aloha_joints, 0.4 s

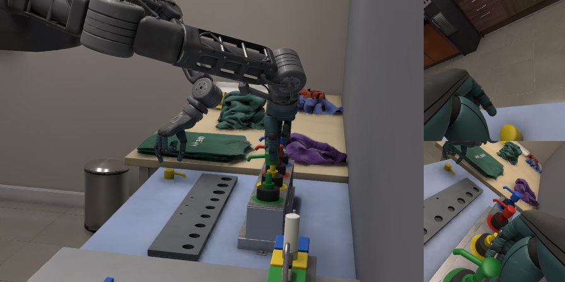R joints 77 32 -92 64 121 -62 -75, 602 -129 209, 0 0 -100, -8 100 0, 23, tips 15 26 124, 24 64 125, 6 63 126, -10 43 56. L joints 60 67 -104 108 102 -67 -118, 266 290 64, 0 -1 -100, 86 51 0, 26, tips 15 -18 124, 15 -76 126, 6 -43 74, -10 -41 66. Torso joints 462. Base. Camera 712 -1510 559, -17 96 -23, 98 19 4
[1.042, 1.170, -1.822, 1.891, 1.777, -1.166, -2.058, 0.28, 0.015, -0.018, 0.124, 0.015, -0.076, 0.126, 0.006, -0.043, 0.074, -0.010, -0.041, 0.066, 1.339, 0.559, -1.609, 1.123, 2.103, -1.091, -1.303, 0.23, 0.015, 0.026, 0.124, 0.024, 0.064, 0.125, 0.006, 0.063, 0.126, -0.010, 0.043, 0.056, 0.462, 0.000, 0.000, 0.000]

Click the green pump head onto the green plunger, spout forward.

[1.042, 1.165, -1.823, 1.887, 1.774, -1.171, -2.064, 0.32, 0.015, -0.014, 0.125, 0.015, -0.081, 0.126, 0.006, -0.044, 0.080, -0.010, -0.041, 0.066, 1.339, 0.560, -1.610, 1.125, 2.103, -1.090, -1.302, 0.08, 0.016, 0.036, 0.122, 0.023, 0.059, 0.124, 0.006, 0.058, 0.124, -0.010, 0.042, 0.056, 0.462, 0.000, 0.000, 0.000]
